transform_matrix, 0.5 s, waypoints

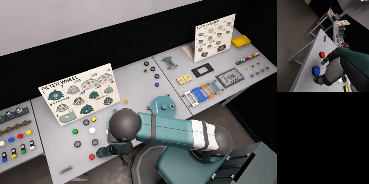R 362 315 884, 16 -10 -98, 51 86 0, 28, tips 15 17 124, 15 76 126, 6 44 75. Base. Camera 178 338 1943, 31 -37 -88, -66 -75 9
matrix: -0.847 0.506 0.161 0.362 0.497 0.863 -0.097 0.315 -0.188 -0.003 -0.982 0.884; gripper: 0.028; thumb: 0.015 0.017 0.124; index: 0.015 0.076 0.126; middle: 0.006 0.044 0.075
base: 0.000 0.000 0.000

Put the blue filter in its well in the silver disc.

matrix: -0.847 0.506 0.161 0.363 0.497 0.862 -0.097 0.315 -0.188 -0.002 -0.982 0.865; gripper: 0.017; thumb: 0.015 0.024 0.124; index: 0.015 0.065 0.126; middle: 0.006 0.043 0.075
